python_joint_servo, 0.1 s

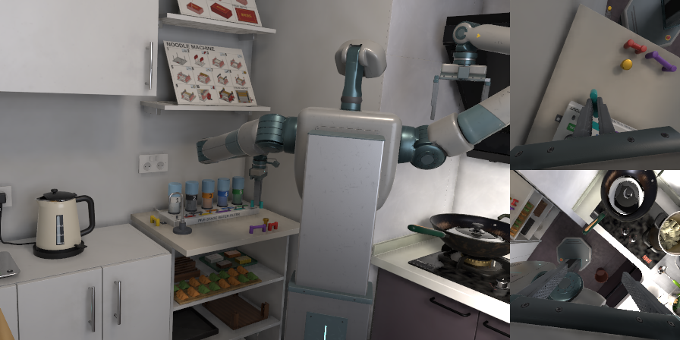R joints 32 130 25 133 -22 101 -125, 176 -329 569, 0 0 -100, -13 -99 0, 128. L joints 63 49 -68 83 -107 89 -64, 652 400 80, 0 0 -100, -100 9 0, 11. Torso joints 824. Base. Camera -1409 -33 651, 96 21 -19, 23 -97 6
right.servo_j([0.564, 2.267, 0.432, 2.321, -0.380, 1.758, -2.190])
right.gripper.move(0.128)
left.servo_j([1.104, 0.862, -1.183, 1.455, -1.867, 1.558, -1.120])
left.gripper.move(0.011)
torso.move(0.824)
base.move(0.000, 0.000, 0.000)

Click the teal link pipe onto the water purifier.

left.servo_j([1.085, 0.881, -1.134, 1.351, -1.873, 1.552, -0.745])
left.gripper.move(0.000)
